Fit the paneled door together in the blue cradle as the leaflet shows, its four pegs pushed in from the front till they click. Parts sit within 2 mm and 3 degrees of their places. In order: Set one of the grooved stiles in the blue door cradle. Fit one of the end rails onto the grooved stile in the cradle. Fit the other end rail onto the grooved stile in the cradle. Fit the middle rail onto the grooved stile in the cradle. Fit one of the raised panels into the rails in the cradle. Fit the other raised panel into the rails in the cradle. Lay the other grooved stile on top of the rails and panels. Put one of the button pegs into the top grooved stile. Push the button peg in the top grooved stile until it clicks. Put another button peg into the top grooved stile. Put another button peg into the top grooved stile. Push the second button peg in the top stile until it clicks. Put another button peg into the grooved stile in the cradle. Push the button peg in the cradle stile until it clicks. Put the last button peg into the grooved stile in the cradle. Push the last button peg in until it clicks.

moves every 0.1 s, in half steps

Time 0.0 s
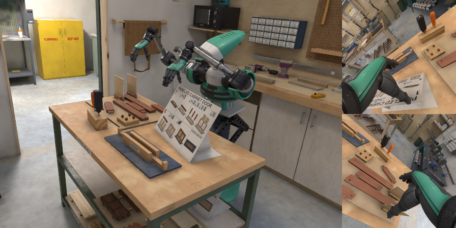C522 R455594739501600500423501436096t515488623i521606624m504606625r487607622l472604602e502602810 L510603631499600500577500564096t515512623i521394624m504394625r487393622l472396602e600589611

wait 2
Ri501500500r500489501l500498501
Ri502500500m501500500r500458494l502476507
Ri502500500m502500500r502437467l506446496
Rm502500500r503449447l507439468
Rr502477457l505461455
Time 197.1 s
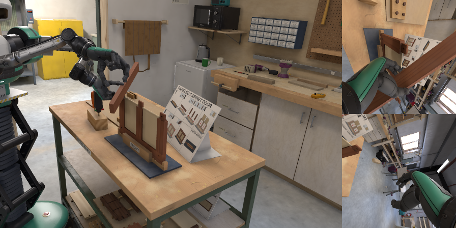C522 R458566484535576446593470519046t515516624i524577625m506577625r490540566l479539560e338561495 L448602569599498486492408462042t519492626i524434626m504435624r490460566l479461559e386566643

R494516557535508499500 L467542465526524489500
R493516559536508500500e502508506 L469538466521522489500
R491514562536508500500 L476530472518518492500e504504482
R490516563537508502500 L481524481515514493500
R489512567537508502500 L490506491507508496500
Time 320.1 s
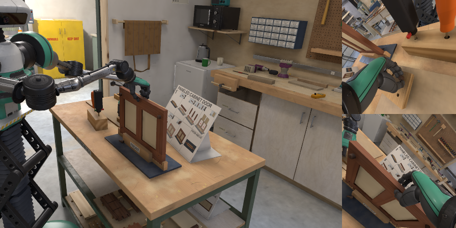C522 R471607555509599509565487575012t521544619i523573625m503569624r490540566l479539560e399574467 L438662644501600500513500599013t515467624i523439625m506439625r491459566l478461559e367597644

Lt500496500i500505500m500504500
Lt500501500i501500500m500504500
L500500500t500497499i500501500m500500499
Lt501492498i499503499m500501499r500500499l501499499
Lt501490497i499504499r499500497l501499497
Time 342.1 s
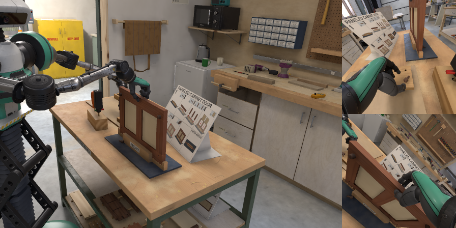C522 R471607555509599509565487575012t521544619i523573625m503569624r490540566l479539560e399574467 L438653649484589457418513556020t515478624i515429625m506456575r490460566l479461559e358584653

L500504506489466512500e479494507
L500504506491468511500
L498504507491468511500e477494506
L498502507491466511500e475494506
L497506503491468511500e474498505
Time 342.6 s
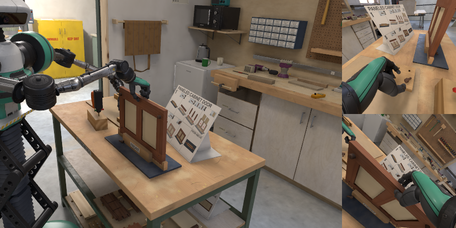C522 R471607555509599509565487575012t521544619i523573625m503569624r490540566l479539560e399574467 L439654651490583445404507528020t515478624i515429625m506456575r490460566l479461559e352582654

L497506503493472511500e476502504
L497510499494478508500
L497516492496486506500
L499514490496492501500e488518496
L499514490e492524494
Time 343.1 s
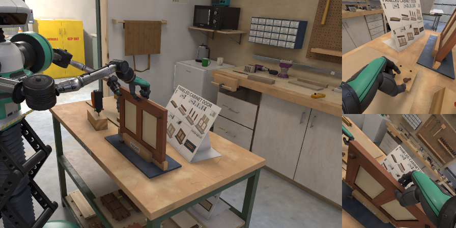C522 R471607555509599509565487575012t521544619i523573625m503569624r490540566l479539560e399574467 L438658650496579439400500507020t515478624i515429625m506456575r490460566l479461559e347584654

L499508492e494512496
Le497504499
hold
hold
hold
L499500498t500497500i500503500
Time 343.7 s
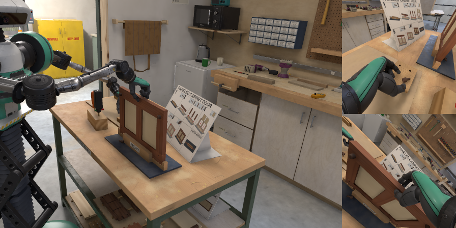C522 R471607555509599509565487575012t521544619i523573625m503569624r490540566l479539560e399574467 L438659649496579438400500507020t515478624i515429625m506456575r490460566l479461559e347586654

L499504496t501492499i501507499m500500499r500500499
L498508494t500499500i499500500m500500499e494510496
L497508492502500499500t500495499i500505499e492512496
L497508492t501485496i502515496m500500498r500500498l500500498e492512496
L497508492t500495499i501505499m499500500r499500500l501500500e495510497
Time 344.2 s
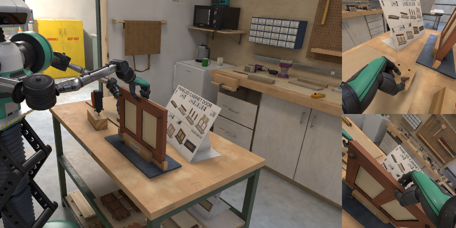C522 R471607555509599509565487575012t521544619i523573625m503569624r490540566l479539560e399574467 L438661647496579439400500507007t515469623i516437624m506457573r490460565l478461559e345588653

L499508492t499505501i499494501m500500501r500500501l500500501e497510497
L499508492i498489503
L499508492t500507502
L498508494
L499504496
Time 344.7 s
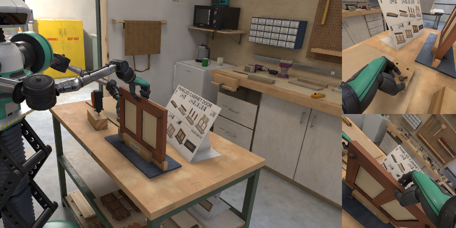C522 R471607555509599509565487575012t521544619i523573625m503569624r490540566l479539560e399574467 L438663645496579439400500507015t515474624i515432626m506457574r490460566l478461560e345590653

L499502498
hold
L500500500
Lt499500500
hold
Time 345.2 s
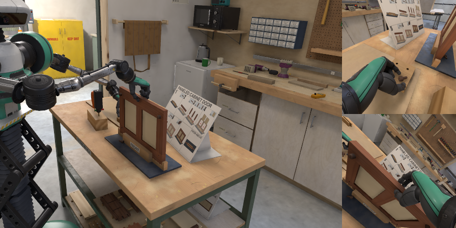C522 R471607555509599509565487575012t521544619i523573625m503569624r490540566l479539560e399574467 L438663645496579439400500507015t515475625i515432626m506457574r490460566l478461560e345590653

hold
hold
hold
Lt499497500i500503500
Lt499494500i500505500
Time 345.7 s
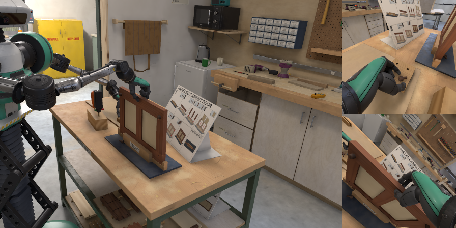C522 R471607555509599509565487575012t521544619i523573625m503569624r490540566l479539560e399574467 L438663645496579439400500507015t515475625i515432626m506457574r490460566l478461560e345590653

Li500506500
Lt499494500i500506500
Lt499494500i500506500
Lt499494500i501506500
Lt499493499
